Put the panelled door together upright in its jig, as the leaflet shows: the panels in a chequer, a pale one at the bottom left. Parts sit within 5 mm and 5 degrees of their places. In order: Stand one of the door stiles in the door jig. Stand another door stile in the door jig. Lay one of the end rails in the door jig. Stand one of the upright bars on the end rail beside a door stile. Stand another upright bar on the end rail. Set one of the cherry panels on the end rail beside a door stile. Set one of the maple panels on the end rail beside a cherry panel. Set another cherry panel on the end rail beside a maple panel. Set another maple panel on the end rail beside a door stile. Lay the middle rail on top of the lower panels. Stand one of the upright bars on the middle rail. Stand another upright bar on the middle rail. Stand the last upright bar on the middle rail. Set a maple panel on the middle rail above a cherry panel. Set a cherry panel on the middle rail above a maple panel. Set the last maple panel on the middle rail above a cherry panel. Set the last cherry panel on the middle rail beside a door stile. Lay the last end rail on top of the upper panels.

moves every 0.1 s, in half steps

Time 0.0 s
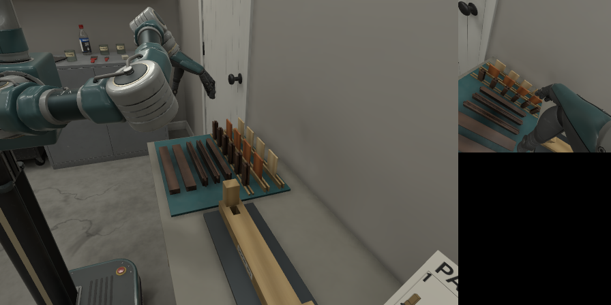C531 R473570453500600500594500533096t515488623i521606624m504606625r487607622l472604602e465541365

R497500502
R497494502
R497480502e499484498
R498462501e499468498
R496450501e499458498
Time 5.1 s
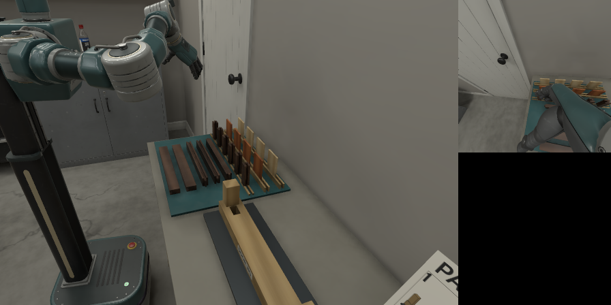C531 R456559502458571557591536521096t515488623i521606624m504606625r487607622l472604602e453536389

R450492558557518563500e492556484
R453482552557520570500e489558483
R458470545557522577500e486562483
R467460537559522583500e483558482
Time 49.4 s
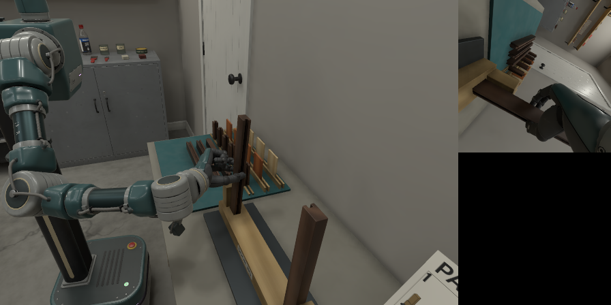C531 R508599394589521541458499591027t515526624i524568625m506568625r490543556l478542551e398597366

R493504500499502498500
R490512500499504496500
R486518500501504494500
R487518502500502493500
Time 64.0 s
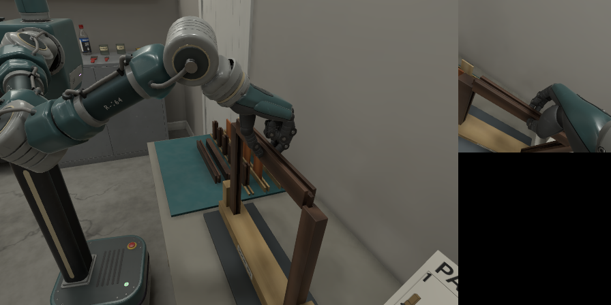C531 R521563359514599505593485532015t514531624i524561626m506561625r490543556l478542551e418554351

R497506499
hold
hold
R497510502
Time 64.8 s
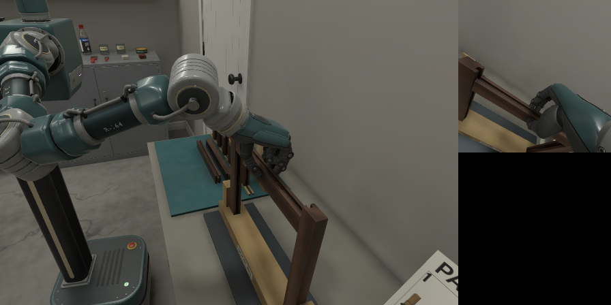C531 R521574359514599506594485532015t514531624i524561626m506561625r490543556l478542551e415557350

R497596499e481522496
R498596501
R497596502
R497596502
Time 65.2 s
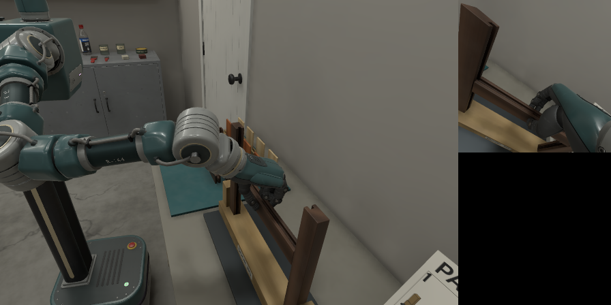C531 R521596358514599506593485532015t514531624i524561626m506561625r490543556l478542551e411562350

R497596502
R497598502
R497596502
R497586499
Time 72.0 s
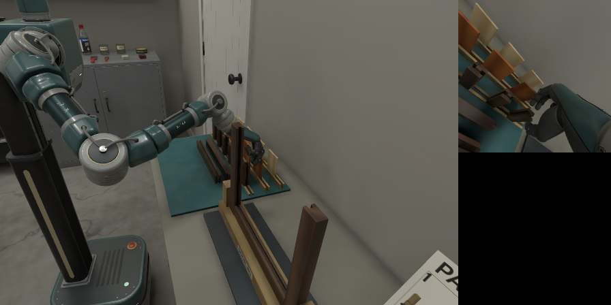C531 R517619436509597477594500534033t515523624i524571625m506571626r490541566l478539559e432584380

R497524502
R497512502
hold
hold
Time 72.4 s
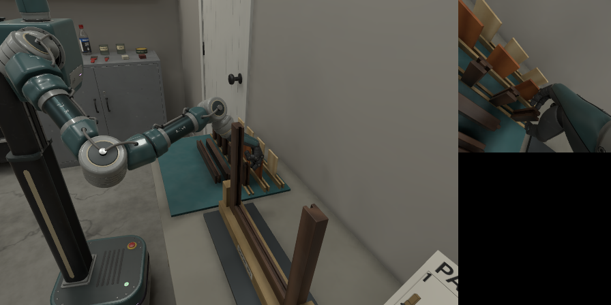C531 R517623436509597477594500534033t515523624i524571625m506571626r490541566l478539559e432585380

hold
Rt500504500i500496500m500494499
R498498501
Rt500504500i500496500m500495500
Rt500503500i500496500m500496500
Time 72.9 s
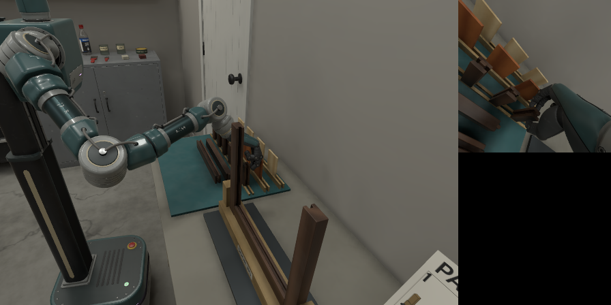C531 R517623436509597477594500534025t515527624i524567625m506566625r490541566l479539559e432585380

Rt500503500i500496500m500496500
Rt500503500i500496500m500495500
Rt500504500i500496500m500495500
Rt500499500i500496500m501500500
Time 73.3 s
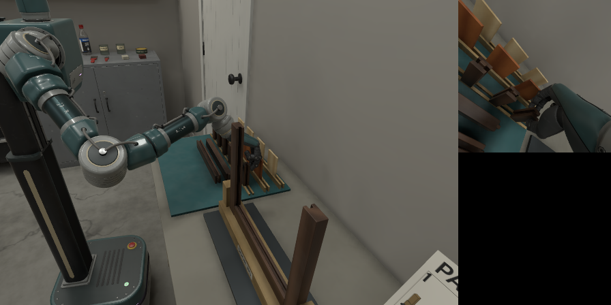C531 R517622436509597477594500534018t515529624i524562625m506561626r490541566l478539559e432585380

Ri500495500m500501500
Rt500505499i499499500m500497499r500500499
Rt501512497i499498499m499494498r500500497l500501498
Rt501517496i499496498m500492497l501500497
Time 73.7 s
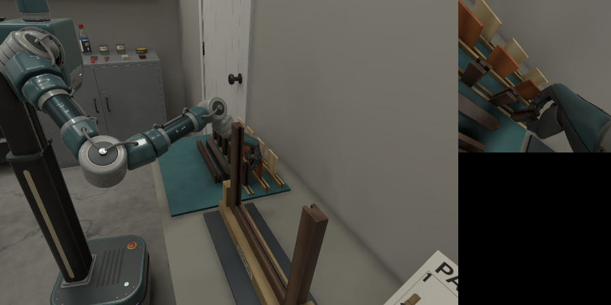C531 R517623436509597477594500534016t515530624i524562626m506561625r490541564l478539558e432585380

R498492501t501515496i499494498r500500497l501501497
R498478501i499493498r500500497l501501498
R503458493m499492497r500500497l501500498
R511440478r500500497l500500498
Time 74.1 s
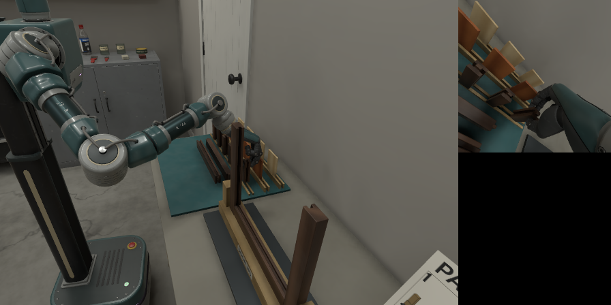C531 R518617435509597477594500534015t516531624i524561625m506560625r490541561l479540555e432584380

R523426455e513460477
R531420435r500501497l500500498e512452472
R536414425
R537414424r500501497l500501498
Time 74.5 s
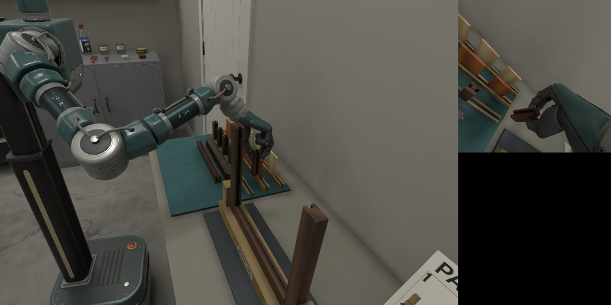C531 R524602422509597476594500534015t515531624i524561625m506560625r490541558l479540553e435575375

R538416421
R536420418
R532430408r499501499l500501499
R524444401
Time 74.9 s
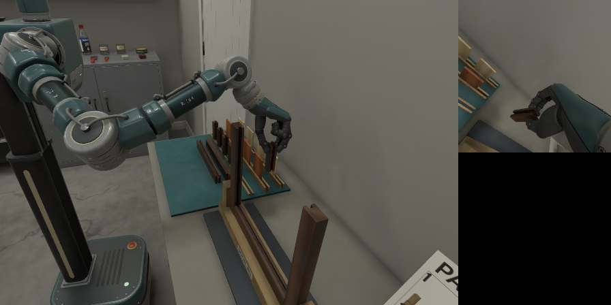C531 R532587404509597476594500534015t515531624i524561625m506560625r490542556l478541551e436567371

R515464391
R504486386
R492506382
R482524384
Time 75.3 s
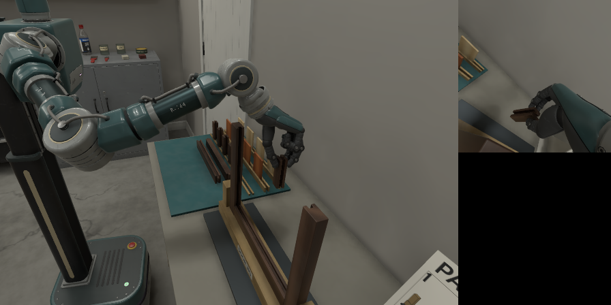C531 R534585384509597476594500534015t515531624i524561625m506560625r490542556l478542551e432562365

R478532387
R478536389
R478534389
R477534388e470488474
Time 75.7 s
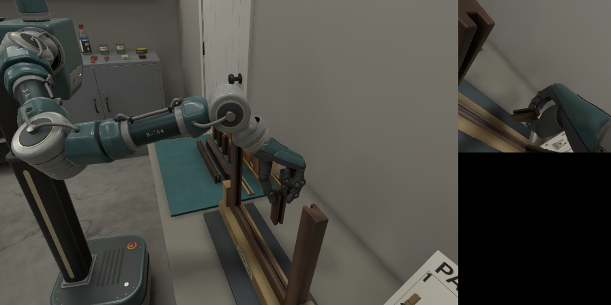C531 R530593358509597476594500534015t515531624i524561625m506560625r490542556l478542551e424562357

R477536395
R480538410
R484538438
R491536470
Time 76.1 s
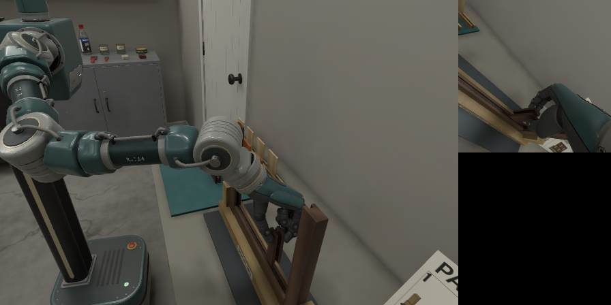C531 R527601341509597476594500534015t515531624i524561625m506560625r490542556l478542551e420561354

R495526493
R497512502
hold
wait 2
Rt500513496r500501500
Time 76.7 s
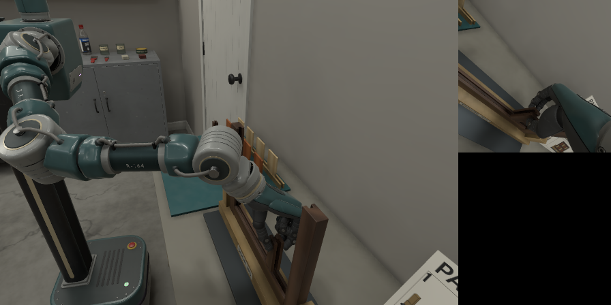C531 R527603341509597476594500534015t515531624i524561625m506560625r490542556l478542551e420562354

hold
hold
hold
R498500504500498500500
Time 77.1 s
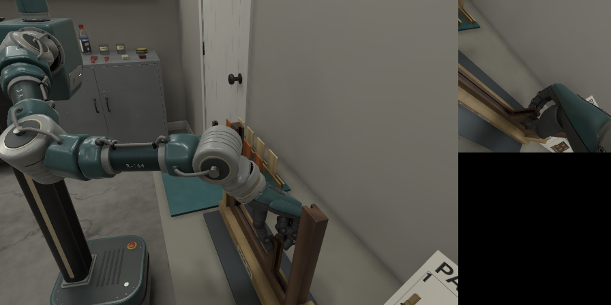C531 R527603341509597476594500534015t515530624i524561625m506560625r490543556l478542551e420562354

R498504504499494498500
R499510506499494498500
R498512504497496499500
R499512503
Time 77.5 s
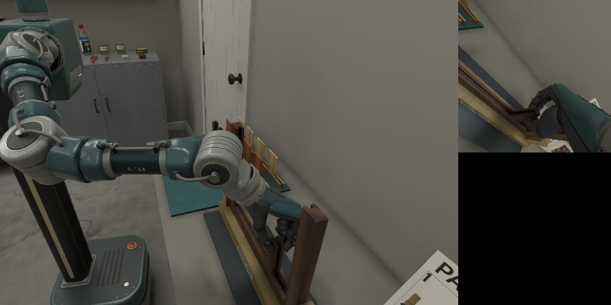C531 R527605341510597476593500537015t515530624i524561625m506560625r490543556l478542551e420563355

R498510501500498500500
hold
hold
hold
hold
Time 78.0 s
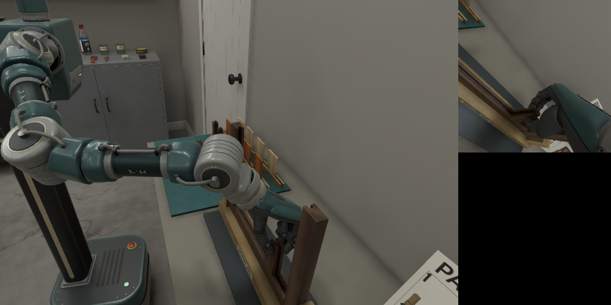C531 R527607341510597476593500538015t515530624i524561625m506560625r490543556l478542551e420563355

Rt500510497i499496498m500494497
Rt500503499i500498499m500498499
Rt500499500i500501500m500501500
Rt500499500i500502500m500502500
Rt500499500i500502500m500502500
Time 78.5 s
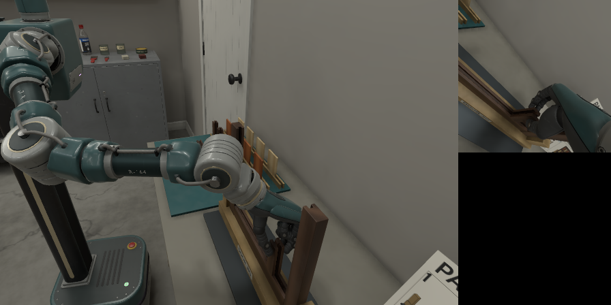C531 R527607341510597476593500538019t515528624i524562625m506562625r490543556l478542551e420563355

Rt500498500i500503500m500502500
Rt500495500i500506500m500507500r500499501l500499501
Rt500494500i500507500m500508500r500500503
Rt500496500r500499504l501498505
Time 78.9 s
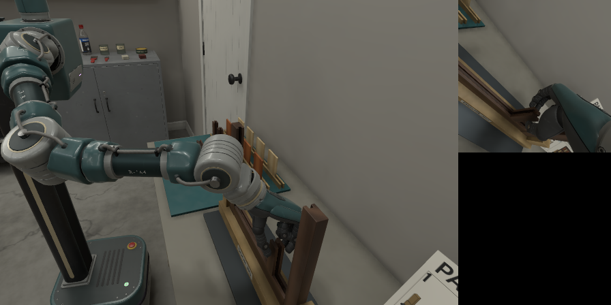C531 R527607341510597476593500538029t515524624i524568625m506568625r490543557l478541552e420563355

Rr500499503l501499503
Rr500497504l501498504
Rr500498504l501498503
hold
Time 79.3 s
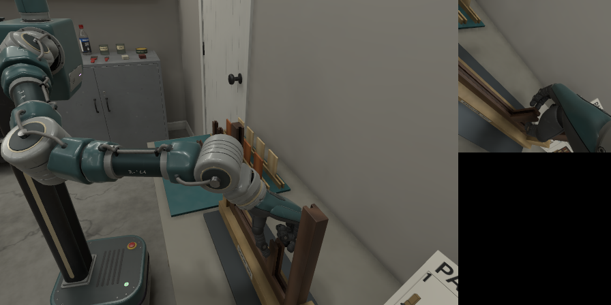C531 R527607341510597476593500538033t515522624i524571625m506571625r490540562l479538557e420563355

Rr500500502l500500502
Rr500500502
Rr500500502
R495490503l500501501
R495480503
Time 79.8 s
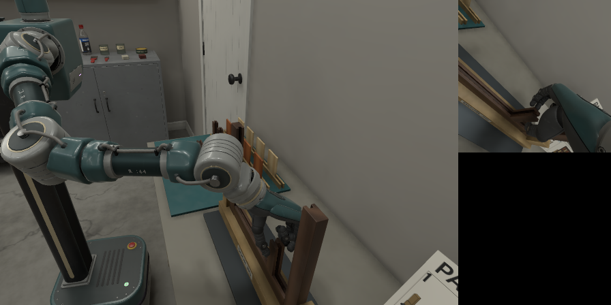C531 R527606341510597476593500538033t515522624i524571625m506571625r490540566l478538559e420563355

R496460508
R499438516
R500432539
R501446569500502500500
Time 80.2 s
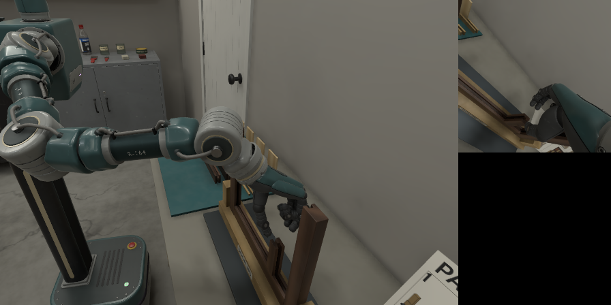C531 R528595346510597476593500537033t515522624i524571625m506571625r490540566l478539559e420560354

R504464594
R507472609500502500500
R507472614502502499500
R506474615
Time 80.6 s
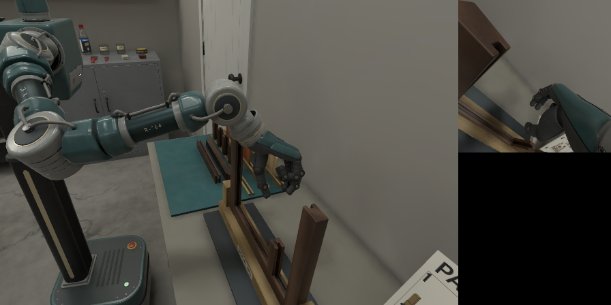C531 R529589367510597476593499536033t515522624i524571625m506571625r490540566l478539559e423561356

R506472615501502502500
R507472616501504502500
R507472616
R506474615
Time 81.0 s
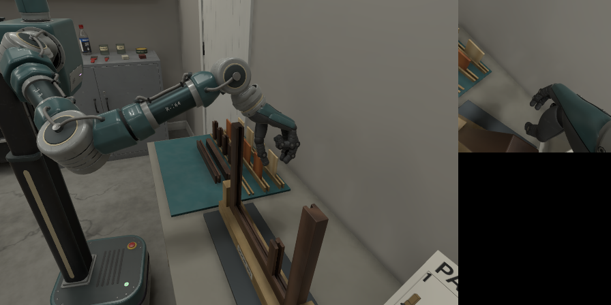C531 R530584390509597476594500534033t515522624i524571625m506571625r490540566l478539559e430563363

R501478615e541504542
R494488615
R483502613500496500500
R472520611499494498500
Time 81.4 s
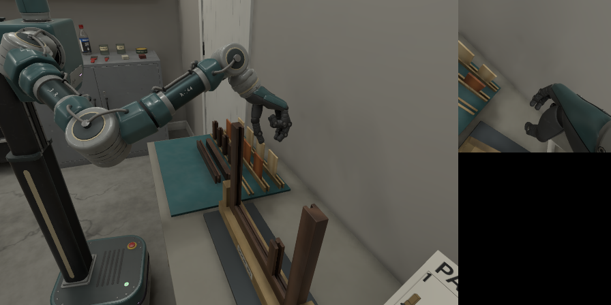C531 R529583413509597476594500535033t515522624i524571625m506571625r490540566l478539559e437565371

R463536605
R458552599
R457556593
R455562591501502502500
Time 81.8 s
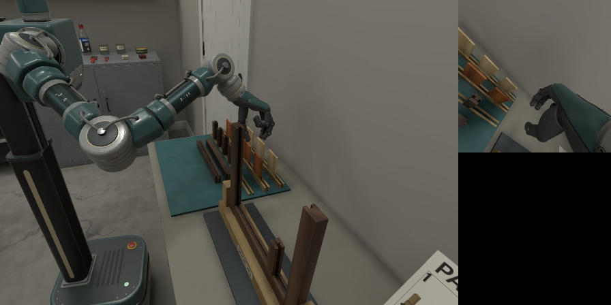C531 R521593432510597476593499536033t515522624i524571625m506571625r490540566l478539559e439572377

R457560590
R457562590500502500500
R460560580500502500500e502534538
R466562567e498530533
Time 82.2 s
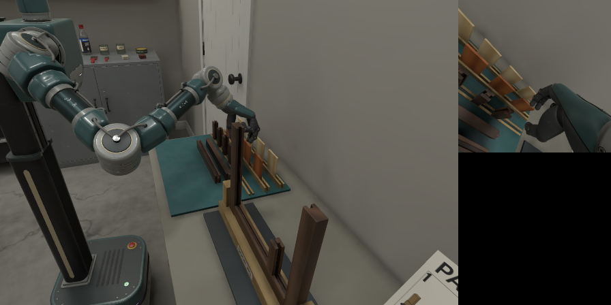C531 R513605449509597476594499535033t515522624i524571625m506571625r490540566l478539559e439580385

R478556542500502500500e495524521
R487546521
R496526505
R497510502
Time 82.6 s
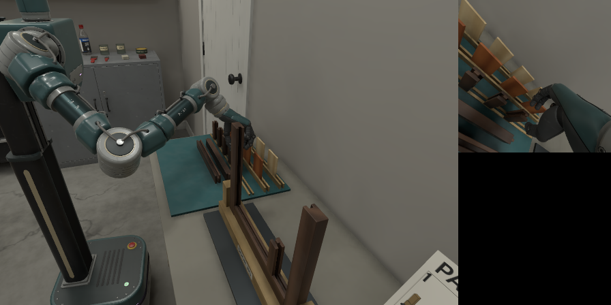C531 R511613452509597477594499534033t515522624i524571625m506571625r490540566l478539559e438584388

hold
hold
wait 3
R500500500
hold
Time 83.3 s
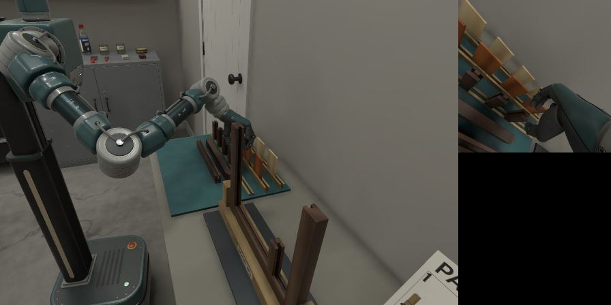C531 R511614452509597477594499534033t515522624i524571625m506571625r490540566l478539559e438584388

hold
hold
R497508502
R497520502
R498532501
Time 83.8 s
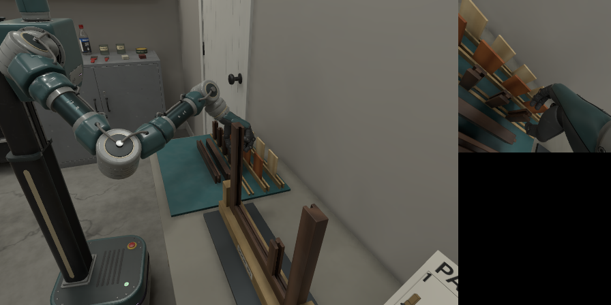C531 R511616452509597477594500534033t515522624i524571625m506571625r490540566l478539559e437584388

R498534501
R497532499
R497524502
R498512501
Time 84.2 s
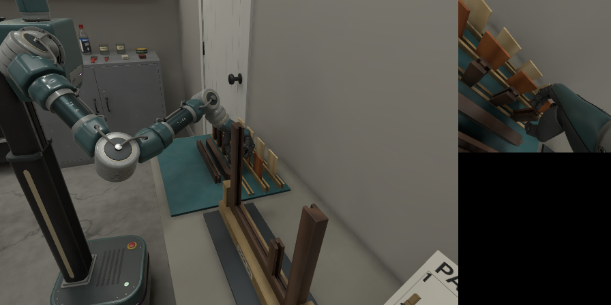C531 R511622452509597477594500534033t515522624i524571625m506571625r490540566l478539559e435587388

hold
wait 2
Rt500505500i500496500m500495500
hold
Ri500496500m500495500
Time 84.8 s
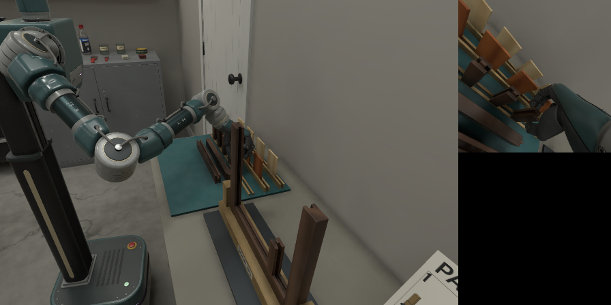C531 R511623452509597477594499534027t515526624i524568625m506567625r490540566l478539559e435587388

Rt500504500i500496500m500495500
Rt500504500i500496500m500495500
Rt500504500i500496500m500495500
Rt500504500i500496500m500494500
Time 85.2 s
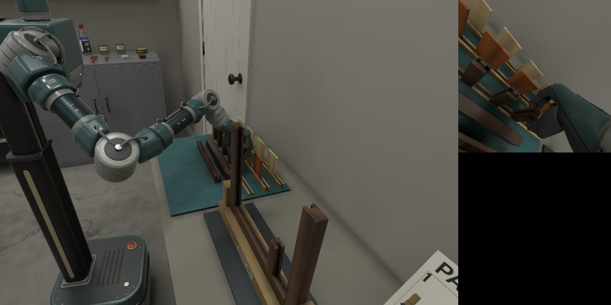C531 R511623452509597477594499534018t515529624i524563625m506562626r490540566l478539559e435587388

Rt500499500i500496500m500500499
Rt500503499i500499500m500498499
Rt501510497i499498499m500496498r500500499l501500499
Rt501515496i499496499m499493498r500500497l501500497
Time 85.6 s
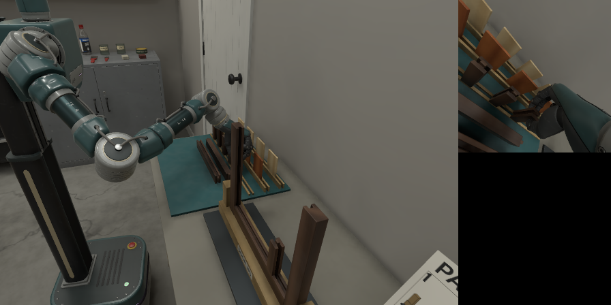C531 R511622452509597477594499534017t515530624i524562625m507561626r490540566l479539559e435587388

Rt501515496i499494498m499492497
R498492501r500500497l501500497
R498480501r500500497l501501498
R502460492t501514496l501501498
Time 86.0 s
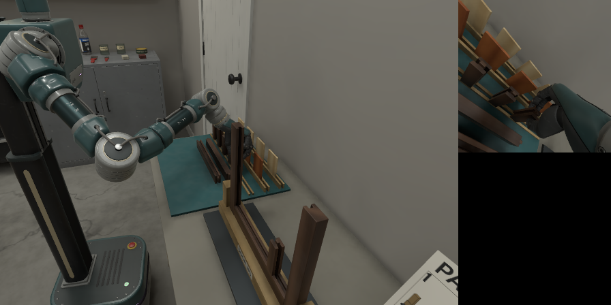C531 R511622452509597477594499534015t515531624i523562625m506561626r490540562l479539556e436586388

R506442477r500500497l500500498
R514428454
R521424432r500501497l500500498
R529424418
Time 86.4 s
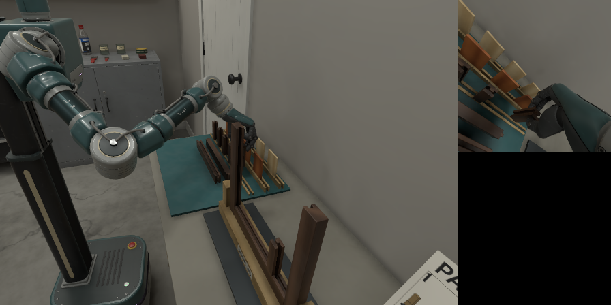C531 R514609444509597477594499534015t515531624i523562625m506561626r490540559l479539553e437581383

R530426412
R530430409r500501499l500501499
R532436405
R534440404e494456463
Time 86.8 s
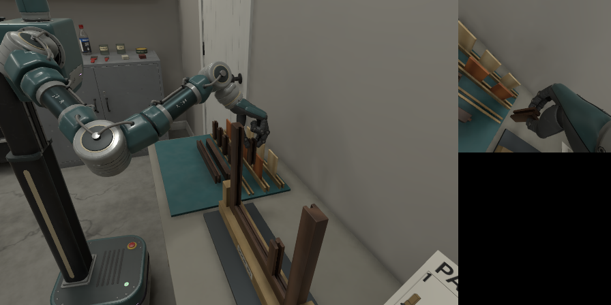C531 R521595425509597476594499534015t515531624i523562625m506561626r490541557l479541552e436572374

R534444401t500514496r499501499l500501499e495458467
R532452398e493460468
R526464393e487472470
R517476387e479476466
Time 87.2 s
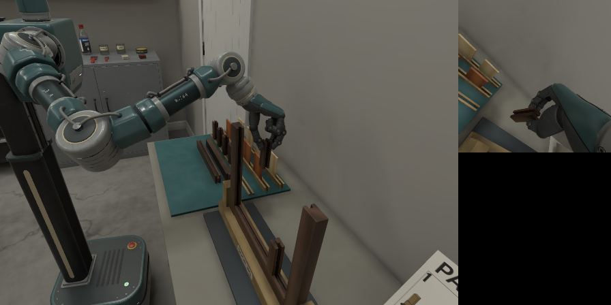C531 R528586405509597476594500534015t515531624i523562625m506561626r490542556l478542551e434565368

R504492386
R492510385
R479526388
R471538394
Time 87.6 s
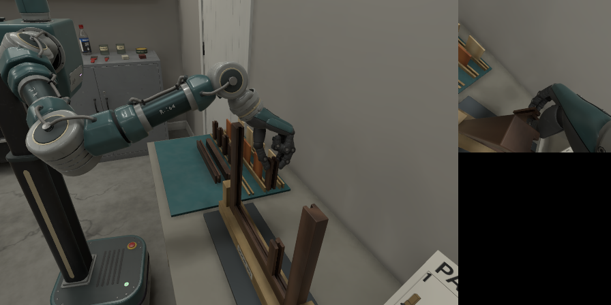C531 R528587381509597476594500534015t515531624i523562625m506561626r490542556l478542551e426562359

R465546398
R464550408
R468550420
R476548446
